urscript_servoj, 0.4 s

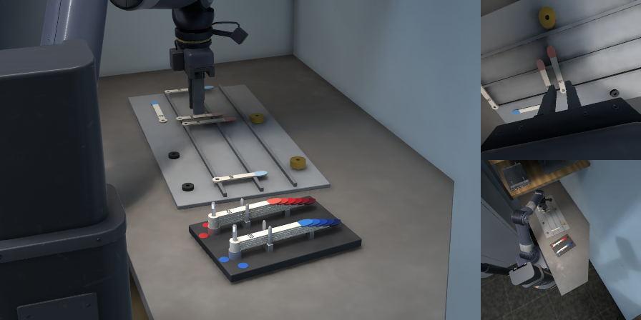R joints 42 33 71 0 76 50, 429 -328 835, 0 0 -100, -100 3 0, 21. Torso joints 293. Base. Camera -954 25 1402, 86 -27 -43, -31 -95 -1
servoj([0.7264, 0.5795, 1.2357, -0.0001, 1.3249, 0.8720])
rq_move(207)
set_torso([0.293])
set_base([0.000, 0.000, 0.0000])

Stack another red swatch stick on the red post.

servoj([0.7269, 0.5838, 1.2550, 0.0000, 1.3012, 0.8716])
set_base([0.000, 0.000, 0.0003])
